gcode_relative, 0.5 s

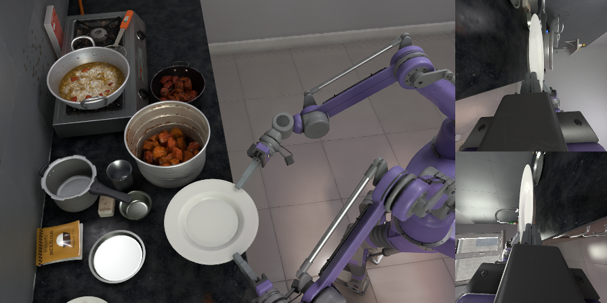R 438 448 117, 4 97 -24, 1 -24 -97, 0. L 316 643 116, 89 -39 -25, 22 -11 97, 0. Camera 92 1030 1213, 33 -49 -81, -83 -56 1

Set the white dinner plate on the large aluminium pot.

T1 G91 G1 X32.6 Y-21.5 Z80.3 A-0.2 B0.0 C-2.3 S0.0
T2 G91 G1 X41.0 Y-16.0 Z80.3 A0.2 B-0.3 C-2.4 S0.0
